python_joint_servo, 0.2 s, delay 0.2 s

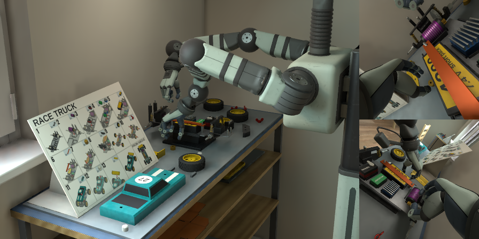R joints 105 -1 24 35 -38 -72 -39, 583 -13 143, -21 -7 -98, 4 100 -8, 15, tips 14 20 91, 14 59 91, 5 37 62, -8 34 55. L joints 115 19 56 109 64 23 9, 520 115 60, 0 1 -100, -98 -19 0, 32, tips 13 -17 104, 20 -62 105, 5 -62 106, -9 -34 55. Torso joints 676. Base. Camera -366 1640 772, 46 -82 -35, -87 -49 -1
right.servo_j([1.839, -0.013, 0.420, 0.614, -0.660, -1.257, -0.684])
right.gripper.move(0.015)
right.move_thumb(0.014, 0.020, 0.091)
right.move_index(0.014, 0.059, 0.091)
right.move_middle(0.005, 0.037, 0.062)
right.move_ring(-0.008, 0.034, 0.055)
left.servo_j([2.000, 0.329, 0.975, 1.911, 1.123, 0.401, 0.150])
left.gripper.move(0.032)
left.move_thumb(0.013, -0.017, 0.104)
left.move_index(0.020, -0.062, 0.105)
left.move_middle(0.005, -0.062, 0.106)
left.move_ring(-0.009, -0.034, 0.055)
torso.move(0.676)
base.move(0.000, 0.000, 0.000)

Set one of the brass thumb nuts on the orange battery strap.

right.servo_j([1.840, -0.013, 0.420, 0.615, -0.660, -1.257, -0.683])
right.move_thumb(0.014, 0.019, 0.091)
right.move_ring(-0.008, 0.033, 0.055)
left.servo_j([1.908, 0.324, 0.952, 1.877, 1.085, 0.480, 0.131])
left.move_thumb(0.013, -0.017, 0.105)
